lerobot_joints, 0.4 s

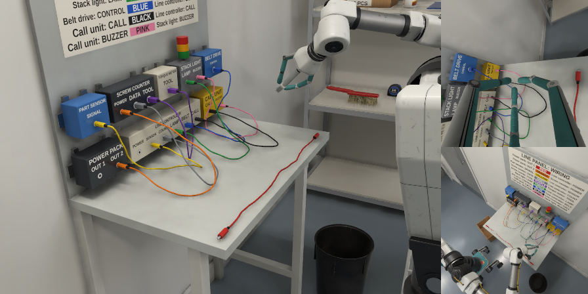R joints 125 87 -104 124 -126 77 64, 586 -454 181, 69 -33 -65, -58 28 -76, 18, tips 0 -15 199, 13 8 199, -14 8 199. Torso joints 244. Base. Camera -56 759 584, 54 -73 -41, -81 -58 -4
{"j1.pos": 125.2, "j2.pos": 86.8, "j3.pos": -103.6, "j4.pos": 124.0, "j5.pos": -125.7, "j6.pos": 77.4, "j7.pos": 64.5, "grip.pos": 10, "thumb_x.pos": 0.0, "thumb_y.pos": -14.9, "thumb_z.pos": 199.4, "index_x.pos": 13.4, "index_y.pos": 7.9, "index_z.pos": 198.9, "middle_x.pos": -13.7, "middle_y.pos": 7.8, "middle_z.pos": 199.4, "t1.pos": 244.2, "forward.pos": 0.0, "left.pos": 0.0, "turn_left.pos": 0.0}

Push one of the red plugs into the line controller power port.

{"j1.pos": 127.0, "j2.pos": 82.2, "j3.pos": -104.5, "j4.pos": 128.3, "j5.pos": -127.7, "j6.pos": 97.8, "j7.pos": 84.7, "grip.pos": 10, "thumb_x.pos": 0.0, "thumb_y.pos": -15.1, "thumb_z.pos": 199.4, "index_x.pos": 14.1, "index_y.pos": 8.2, "index_z.pos": 199.4, "middle_x.pos": -13.4, "middle_y.pos": 8.1, "middle_z.pos": 199.9, "t1.pos": 246.6, "forward.pos": 0.2, "left.pos": -0.1, "turn_left.pos": 0.0}
